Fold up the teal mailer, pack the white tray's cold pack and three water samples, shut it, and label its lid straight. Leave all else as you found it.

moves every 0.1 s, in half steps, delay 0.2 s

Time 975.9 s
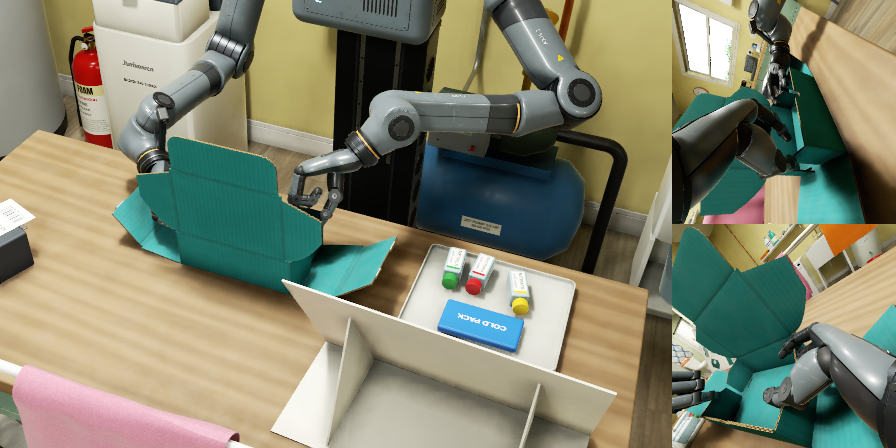C540 R448733536590526464461508408033t522511624i526578625m506543572r487541565e447722659 L494725528479584451598515485012t517474624i525435625m506456575r487459566e610696577

L506502485514486504500
L509502483513482506500t500502500i500497500
L514500478517478507500t500503500i500497500
L518500475521474507500
L521500473523472510500t500504500i500496500
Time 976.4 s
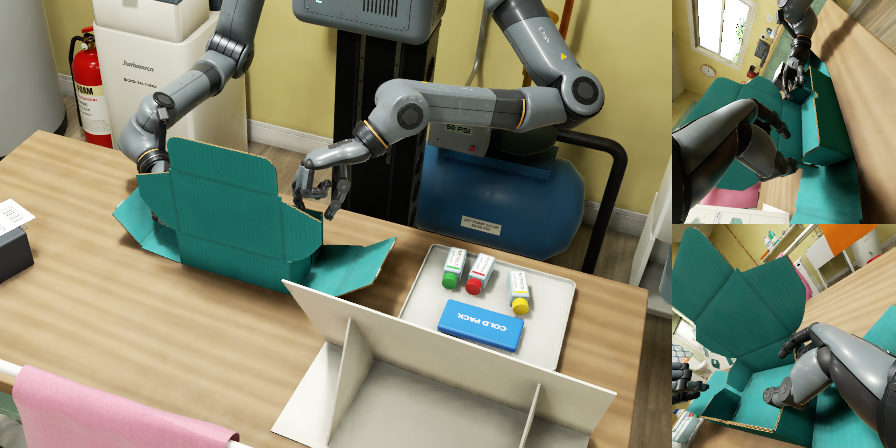C540 R448733536590526464461508408034t522511624i526578625m506544573r487541565e447722659 L497720526481589458598521501019t517478624i526430625m506456575r487459566e611696578

L521500473523472510500
L521502473523472510500t500505500i500495500
L521502471521472509500t500503500i500498500
L523504469521472507500t500506500i500495500
L523504469523472508500t500503500i500498500
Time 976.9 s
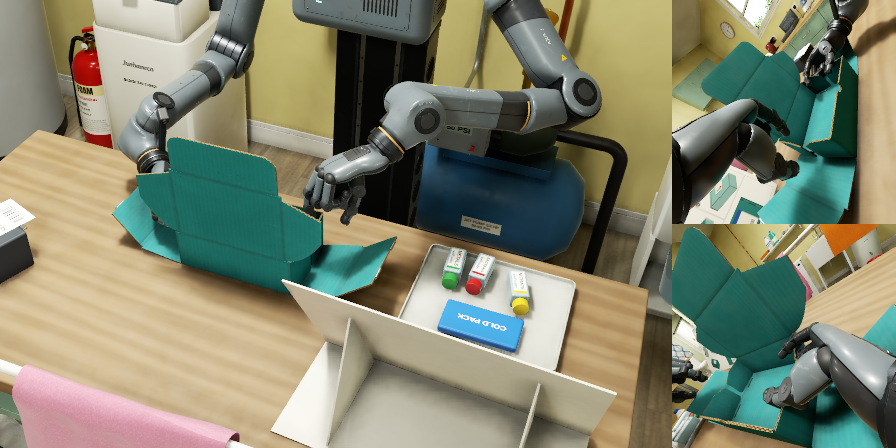C540 R448733536590526464461508408034t522511624i526578625m506544573r487541565e447722659 L504720521481594473592527530026t516483624i526424625m506456575r487459566e611699582

L525504470523470510500t500506500i500493500
L527504470523470510500
L529504472523472510500
L531506472523472508500i500499500
L533508473523472508500
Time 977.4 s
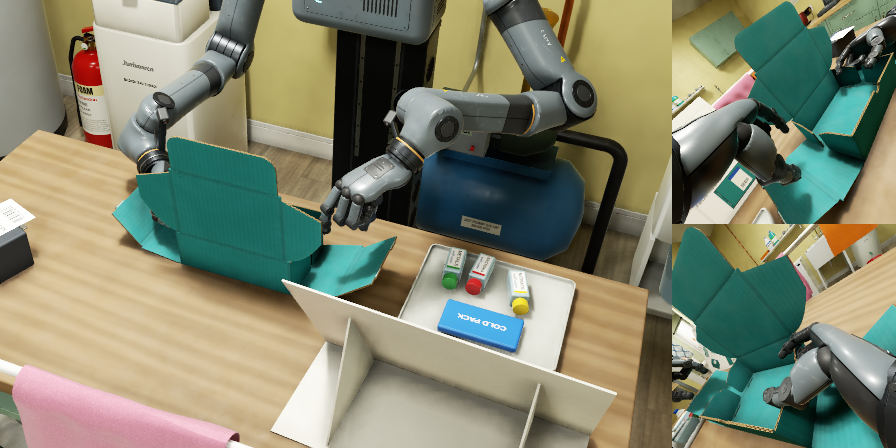C540 R448733536590526464461508408034t522511624i526578625m506544573r487541565e447722659 L511720514478597488577525559037t516490624i527417625m506456575r487459566e610701585

L532510475523472510500
L534508475521472509500
L534508475521472507500
L534510477523472508500
L532510479521474507500
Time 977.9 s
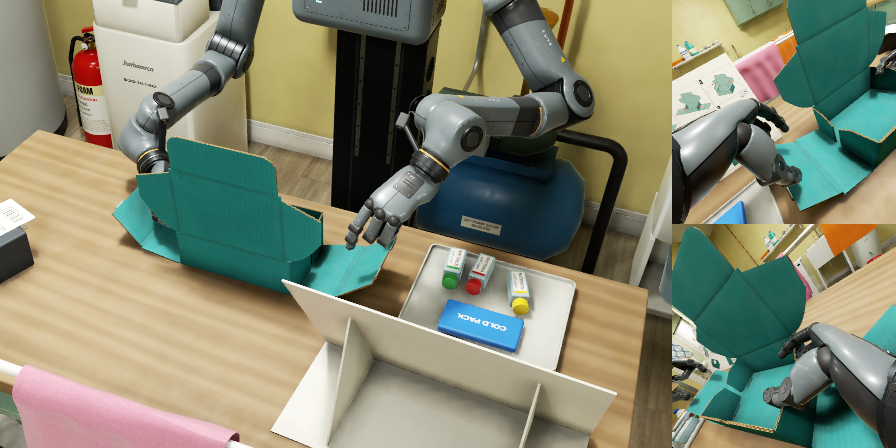C540 R448733536590526464461508408034t522511624i526578625m506544573r487541565e447722659 L521721509470595501556516581039t516491624i527416625m506456575r487459566e611703588

L525510482517478507500
L521510485515482506500
L518508487514486504500
L521514485512486504500
L527536482512484504500
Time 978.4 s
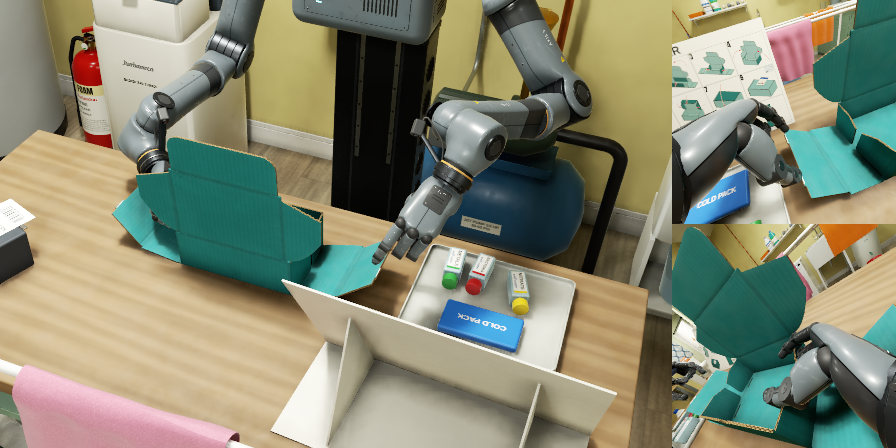C540 R448733536590526464461508408034t522511624i526578625m506544573r487541565e447722659 L529722505461592511536504593039t516491624i527416625m506456575r487459566e610705590

L529560484512486504500
R496526499 L511582492
L492586497
L490552498
L494518499
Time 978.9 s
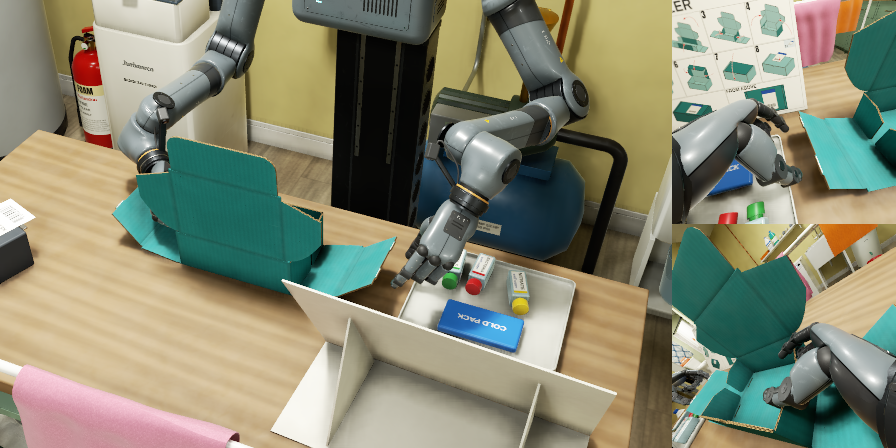C540 R448733536590526464461508408034t522511624i526579625m506544573r487541565e447722659 L535734503457589515525496597039t516491624i527416625m506456575r487459566e610707594

hold
hold
hold
L497502495
L495504493
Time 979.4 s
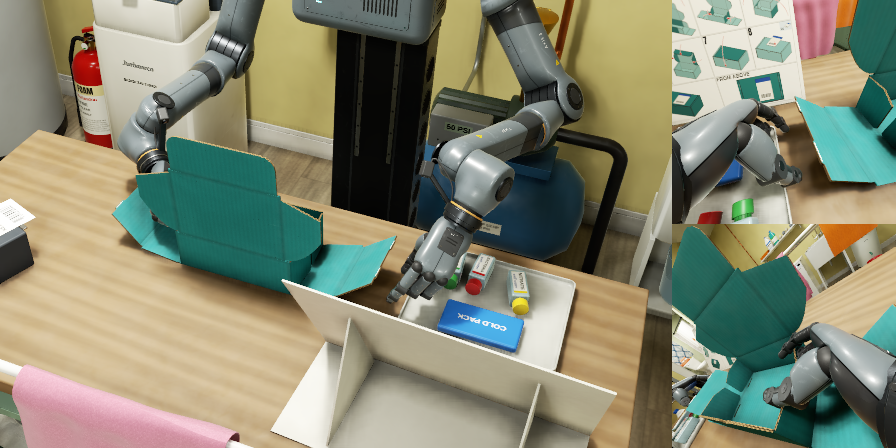C540 R448733536590526464461508408034t522511624i526579625m506544573r487541565e447722659 L534740503457589515525496597039t516491624i527416625m506456575r487459566e609708595

L495504491
hold
L497504495
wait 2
L475506502
L452508509502500502500
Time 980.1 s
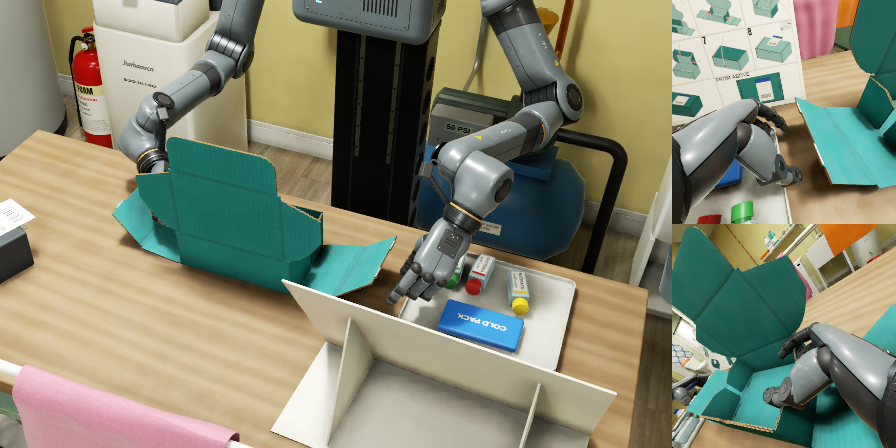C540 R448733536590526464461508408034t522511624i526579625m506544573r487541565e447722659 L534740502457589514525496597039t516491624i527416625m506456575r487459566e608708595

L444508511503502505500
L446508510503502505500
L452516511503500509500
L460522510504500513500
L464526510506500513500
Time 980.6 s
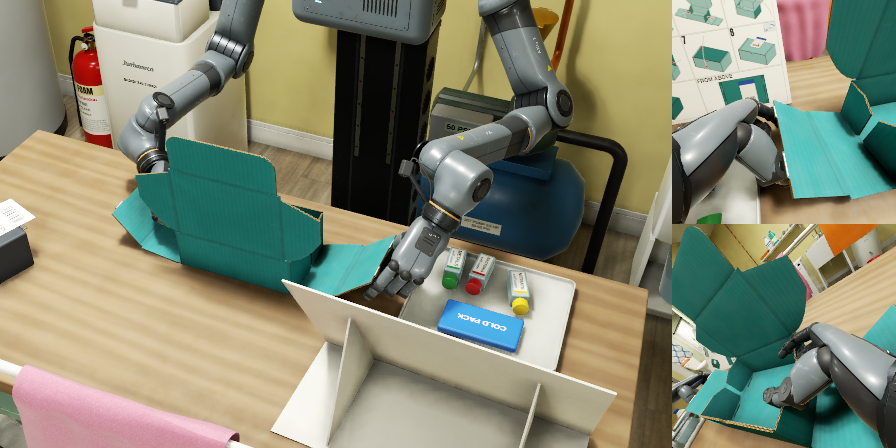C540 R448733536590526464461508408034t522511624i526579625m506544573r487541565e447722659 L524742505455588516526496596039t516491624i527416625m506456575r487459566e603711594

L466522509506500513500
L475508506505500509500
L484494501502500500500
L482484501497500491500
L477480504492498485500
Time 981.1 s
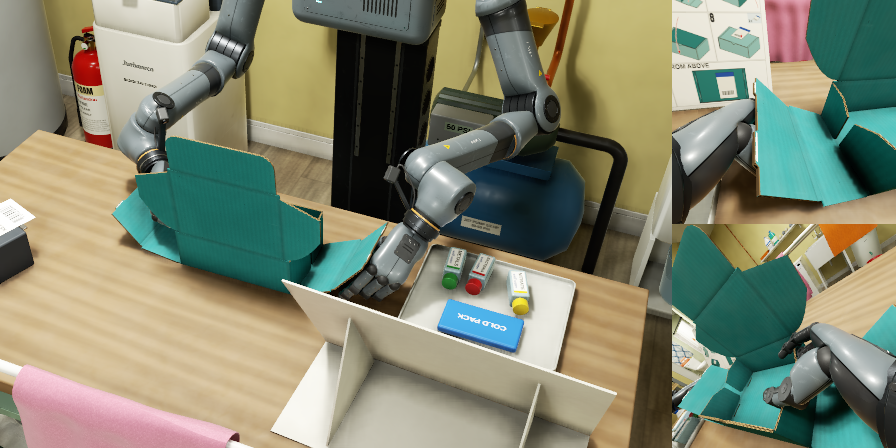C540 R448733536590526464461508408034t522511624i526579625m506544573r487541565e447722659 L515745509445581520527495596039t516491624i527416625m506456575r487459566e599714596

L470478509488496476500
L466478511482494471500t501500500
L470478509476492474500
L474476508471492479500
L478478509468494485500
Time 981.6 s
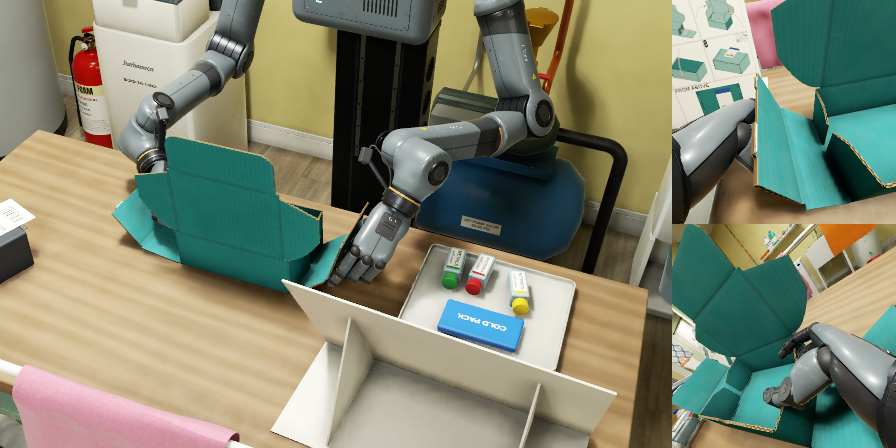C540 R448733536590526464461508408034t522511624i526579625m506544573r487541565e447722659 L509740511459591510523499597039t516491624i527416625m506456575r487459566e595715594

L478478511466494486500
L478480511466494486500t501501499
L476480510466496486500
L474484510468504487500
L472488510472514485500
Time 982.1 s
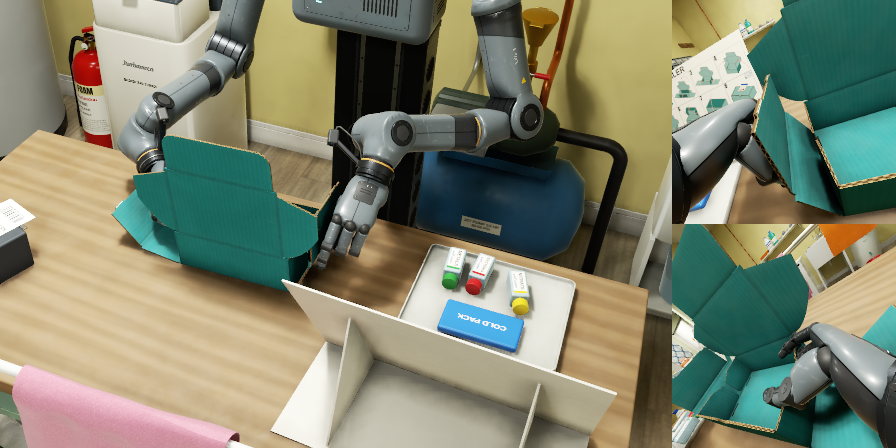C540 R448733536590526464461508408034t522511624i526579625m506544573r487541565e447722659 L505733513473594480518526595038t517491624i527416625m506456575r487459566e591718599

L470494507480524487500t501501500
L468496507486530488500
L468496507490534488500t500500501
L471496505492534489500t500497501i500503500
L474506510498534489500t500493500i500507500m500500499
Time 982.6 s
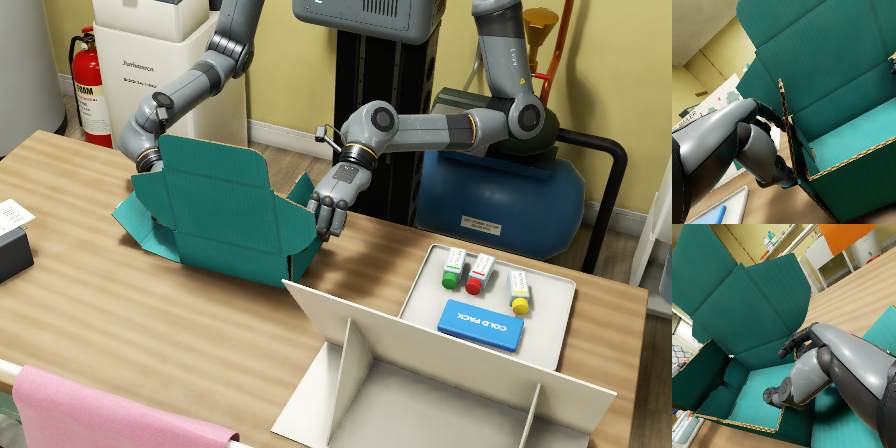C540 R448733536590526464461508408034t522511624i527579625m506544573r487541565e447722659 L498728516479590461536544582040t517492623i527416625m506456575r487459566e592717598

L481510507504534488500t500485499i499515499m500500497r500500497
Rt498500500 L485512508508534487500t501477496i498521496
L487508504508534487500t501475495i498521495m500500497r500500497
L489508502508532487500t499506501i501490502m500500503r500500503
L492508501508530485500t499511503m500500503
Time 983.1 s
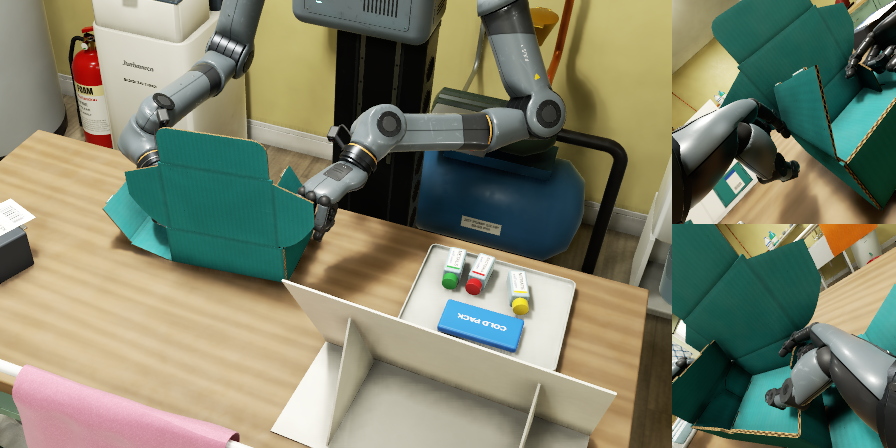C540 R448734536590526464461508408036t518511624i527582625m506544573r487541565e447722659 L494728518478591466563540567017t518478623i525433623m506456572r487459564e600710588

L492510501511530483500t499513503i502479505r500500503e516444440
R498520500505500495500 L490510500513528482500t500502501e508442438
L490514500515526480500t500499500
L490518500518524478500t500496500i500497501
L492520501518522477500t500494499i500503499
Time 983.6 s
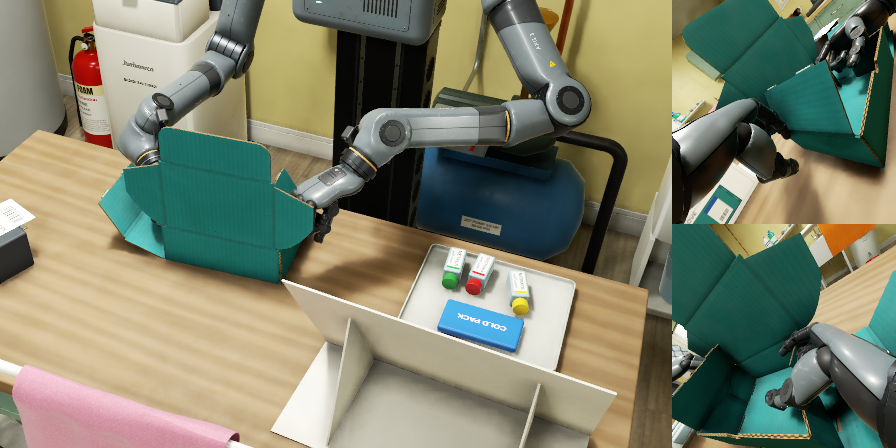C540 R448734536589527464461509408037t518510624i527584625m506544573r487541565e447722659 L493729519483596478583526549021t517480624i526430625m506456575r487460567e605696573

L489522502516522476500t500488498i499510498m500500498r500500498
L493526505512526474500t502481495i499518495m500500497r500500497
L493522503508530473500t502474491i498520492m500500497r500500497
L490514498506532475500t503478492i499516493m500500497r500500497
L490514496504532476500t501488496i499508497m500500497r500500497
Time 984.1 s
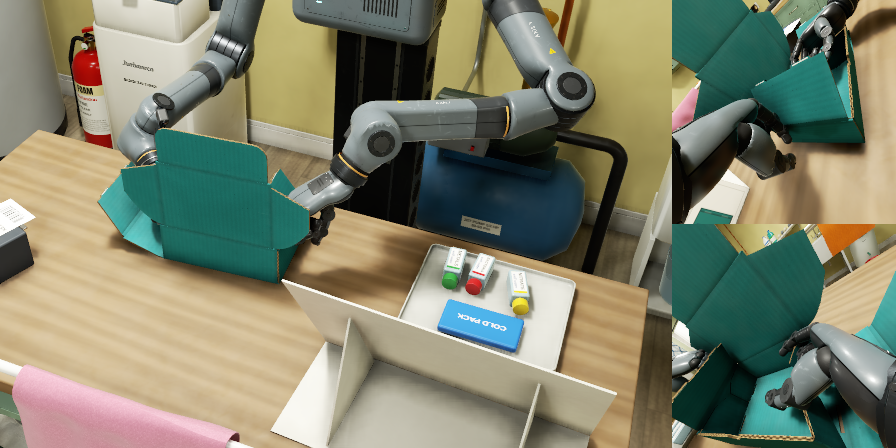C540 R448734536589527464461509409037t518510624i527584624m506544573r487541565e447722660 L493732519499600492595504531002t517467622i524443622m506456573r487460565e600685561

R502518498 L492516499504530476500t500514504i502482506m500500504r500500502
L492518499504528476500t500514504i502479507r500501504
L496518501505520483500i502476506r500501505
R498518498 L497520506i502477504m500500501r500500504
Rt499502500i500497501r500500499 L495520507i502480502r500499504
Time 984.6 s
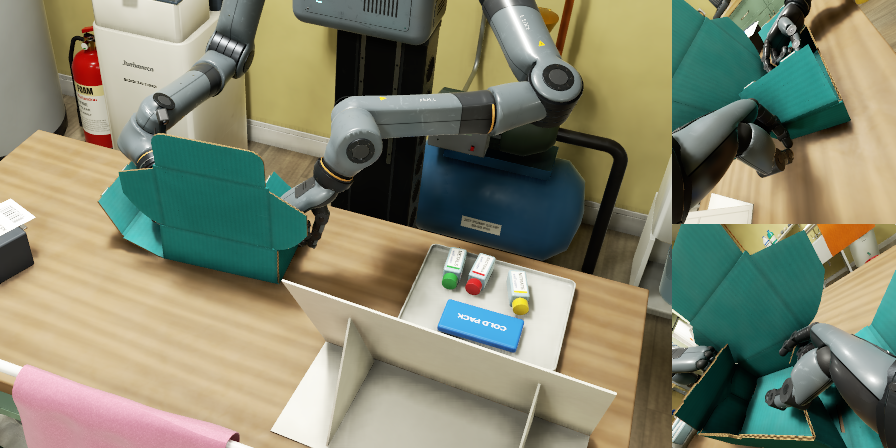C540 R448734536589527464460509409037t518510624i527584624m506544573r487541565e447722659 L493732518515598491599485504000t517467622i524446622m506456574r487460564e592679554

Ri500496501m500500499 Li502481502r500498503
Rt499503500
Rt499506500i499491500m500500498r500500498 Lt500499500
Rt499510499i499488499m500500497r500500497
Ri499488499m500500497 Li501485500r500499500
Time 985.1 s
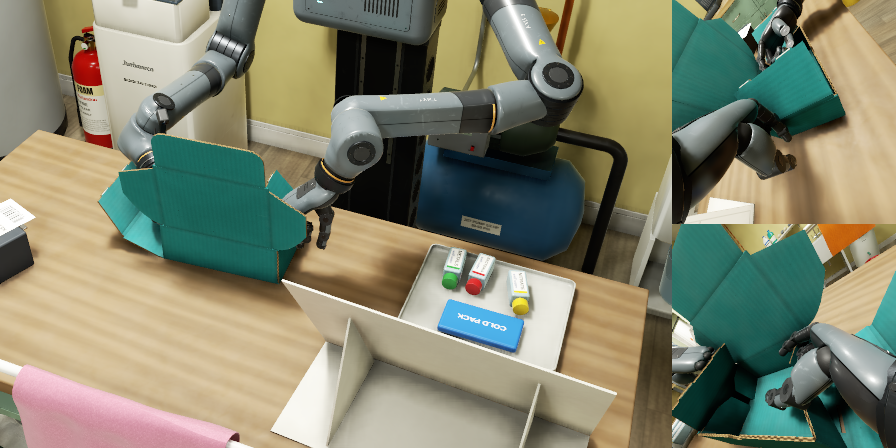C540 R448734536589527464461509409037t518511624i527584625m506544572r487541564e447722659 L495732518516598492599484501011t517473623i525435626m506456575r487460569e592678554

Rt499502500i500495500m500500497r500500497 Lt500496500i500502500r500500499
Rt499498500i500500501m500500497r500500497 Lt500495500i499506500r500500498
Rt498496500i500502500r500501498
Rt498496500i500502500m500501500r500501500 Lt500496500i499505500
Ri500502500m500500502r500500502 Lt500496500i499506500
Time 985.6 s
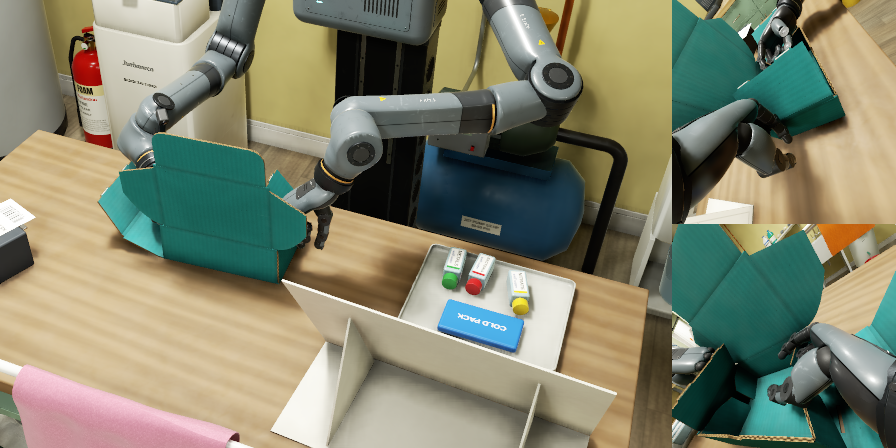C540 R448734536589527464460509409027t518517623i526578625m506544568r487541560e447722659 L494733519516598492599484501004t517469623i525441625m506456575r487460567e592678554

R500518498t498497500m500500503 Lt500496500i499506500
R500518498i500501500m500500503r500499503 L495512503t500496500i500505499
Rt499498500m500500503 Lt500496500i500503499
Rr500500502 Lt500496500
Rm500500502r500500502 Lt500495500
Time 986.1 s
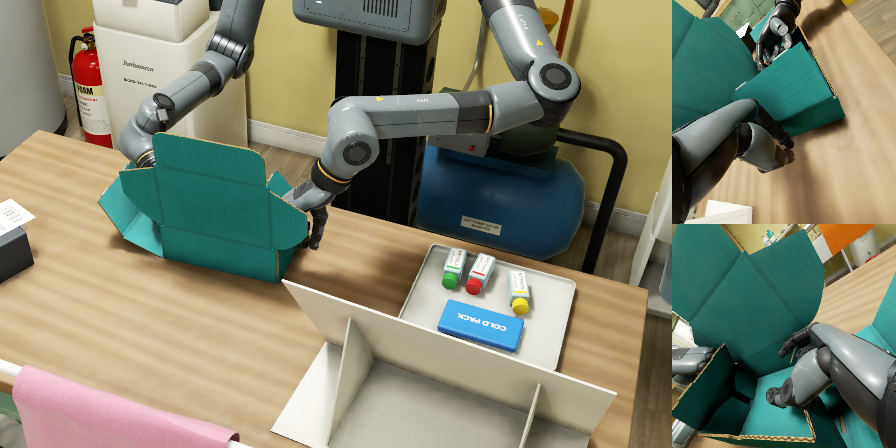C540 R448734536590527464461509408033t518513623i527581625m506544569r487541562e447722659 L494733519517598492599483501000t517463624i524449625m506458573r487460566e591678553

Rt499499500m500500502 Lt501496499i500501500
Lt501497499m500499500r500500499
Ri500499500 Li500501500
L494512501t501496499i500503499r500500499
R498518500m500501501r500500501 L496512501502500500500i500504499m500498500r500500498
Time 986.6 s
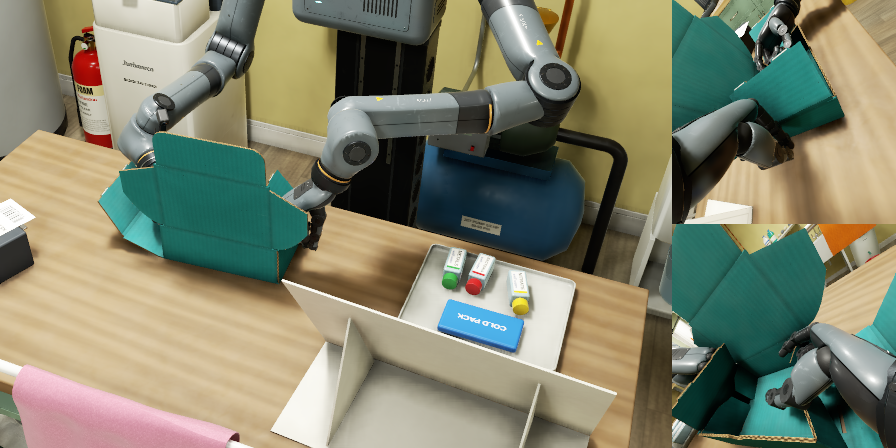C540 R448734536590527464461509408035t518511624i527582625m506543572r487541564e447722659 L494733519517598492598483501000t517461624i524450625m506458573r487460566e591678553

Ri500499500 L498512500507500509500m500498500
L498512500512502516500i500503499
R498518500 L500510498511502520500m500499500
L500508498509500518500r500499499
L498506498
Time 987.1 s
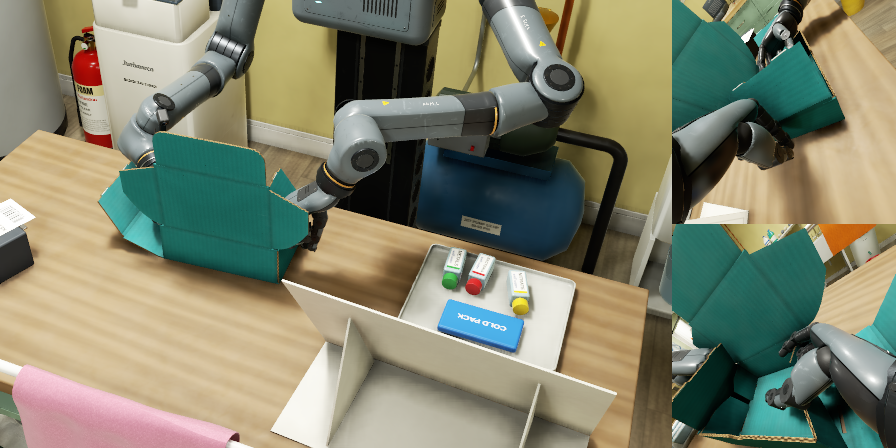C540 R448734536590526464461509408036t518511624i527582625m506543572r487541565e447722659 L494734519510599495600490500000t517461624i524450625m506457571r487460564e594680555

hold
L499504496
hold
hold
hold
Lt500498499i500503499
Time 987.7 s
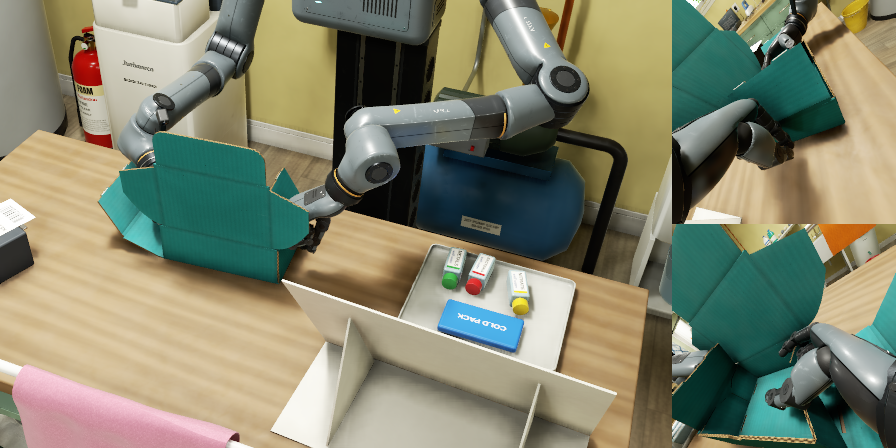C540 R448734536590526464461509408036t518511624i527583625m506543572r487541565e447722659 L494735519502600499600498500000t517461624i524450625m506456571r487459563e596681557

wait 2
Lt501497499
L498508498t501496499i500504499m500500499r500500499
L498516498
L496522497m500500499r500500499
L496522497t501497499i500502499
L496522497
L496524497
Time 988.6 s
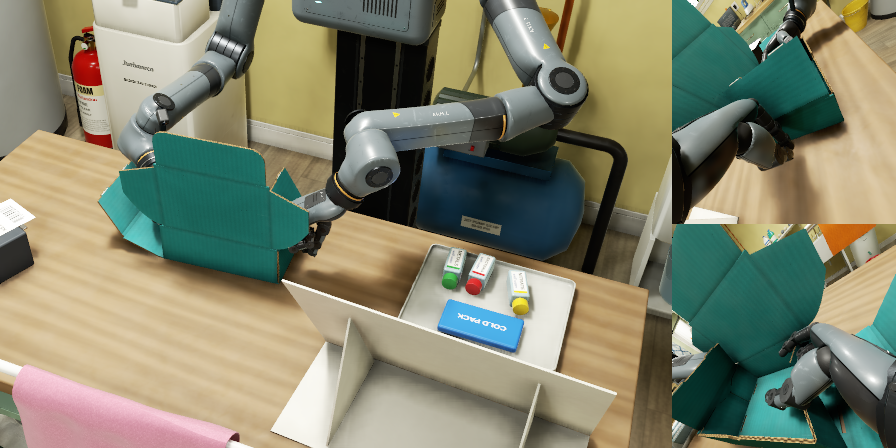C540 R448734536590527464461509408036t518511624i527583625m506543572r487541565e447722659 L494737519502600499600498500000t516461624i524451624m506457570r487459562e596682557

L496520497t500498499i500499500m500499501r500500501
Lm500499503r500501502
L496508499
L496506499t501496499i500499500
hold
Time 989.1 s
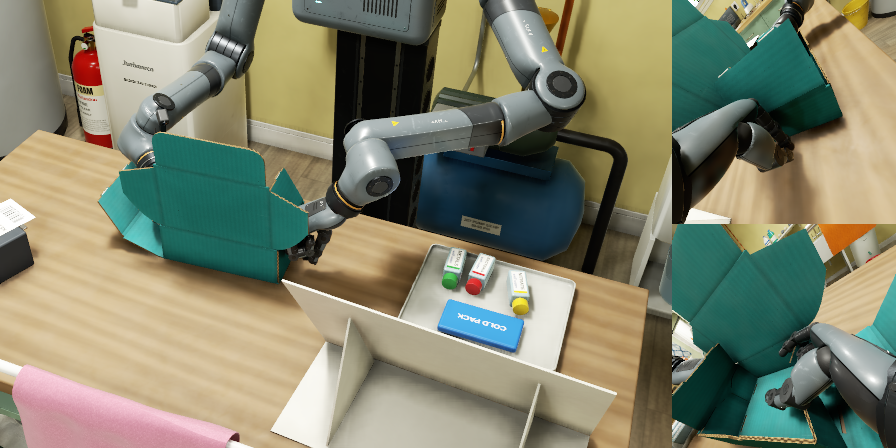C540 R448734536590527464461509408036t518511624i527583625m506543572r487541565e447722659 L494741519501600499600499500000t516463624i524452624m506457569r487459563e596684558

Lm500499500
Lr500500499
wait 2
Lm500500501
L496508499t501497499
L494516499
L494522499
L494522499
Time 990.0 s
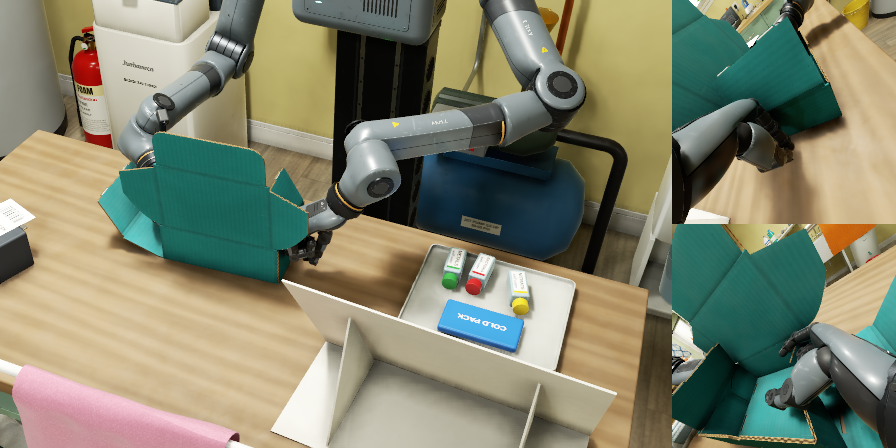C540 R448734536590527464461509408036t518511624i527583625m506543572r487541565e447722659 L494742519501600499600499500000t516463623i524452624m506457571r487460563e596684558

L494524501t501496499m500499500r500499500
L494524501
L494520501
Lr500500499
Lm500500499
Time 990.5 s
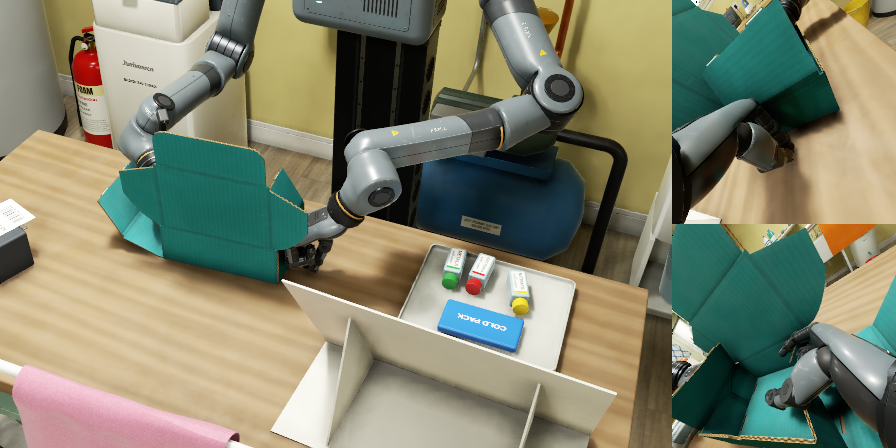C540 R448734536590527464461509408036t518511624i527583625m506544573r487541565e447722659 L494746519500600499600500500000t516463623i524452624m506456570r487459563e595686559

Lt501497499
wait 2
Lt501496499
L494512501
L494520501
L494528501
L494538501t501493498i500502499
L494546501t501489496i499506497m500500498r500499498
L496550501t501490496i500505497m500500497r500500497
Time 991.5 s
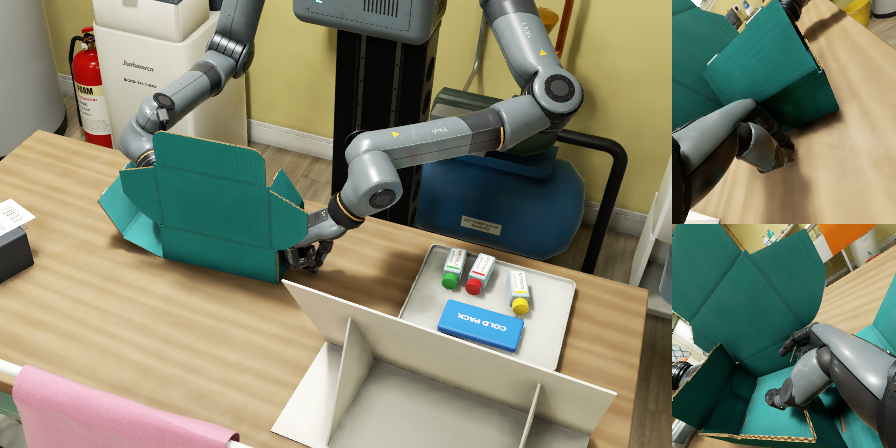C540 R448734536590527464461509408036t518511624i527583625m506544573r487541565e447722659 L494746519499600499600501500000t516463623i524453624m506456570r487459562e595686559

Li500503498m500500497r500500497
Lt501491497i500502498m500500497r500499497
Li500501498m500500497r500499498
Lt500492498m500499498r500499498
Lm500499498
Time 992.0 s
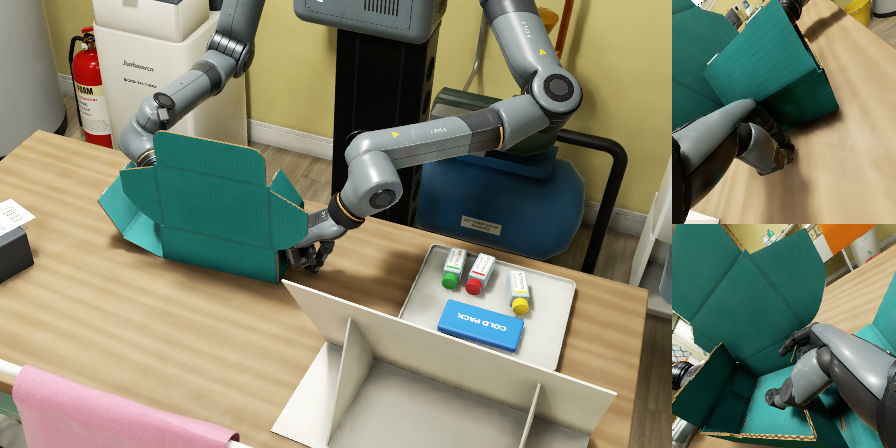C540 R448734536590526464461509408036t518511624i527584625m506544573r487541565e447722659 L494746519499600498600501500000t516464622i523455623m506456566r487459558e595686559

Lt501492498
Li500504499
Lt502491499
L492546501i500505499
L494538501
